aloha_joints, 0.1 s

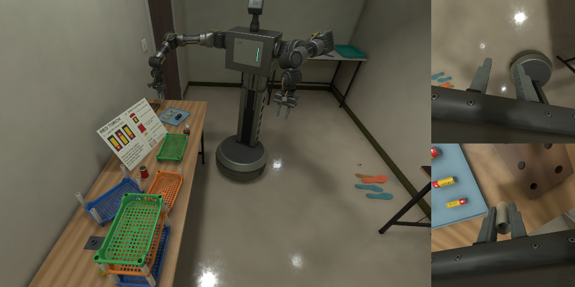R joints 90 68 -118 81 -62 4 105, 452 -594 111, 1 -1 -100, -1 -100 1, 18. L joints 120 39 -128 81 -76 25 120, 578 412 336, 0 1 -100, -13 -99 -1, 36. Torso joints 809. Base. Camera 1580 581 943, -66 -38 -65, -50 86 1
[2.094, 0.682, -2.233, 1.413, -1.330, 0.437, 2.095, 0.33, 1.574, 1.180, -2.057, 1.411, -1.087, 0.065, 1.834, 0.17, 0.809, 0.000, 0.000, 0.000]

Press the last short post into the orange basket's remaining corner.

[2.096, 0.682, -2.233, 1.415, -1.331, 0.437, 2.095, 0.33, 1.591, 1.164, -2.033, 1.579, -1.125, 0.000, 1.999, 0.00, 0.808, 0.000, 0.000, 0.000]
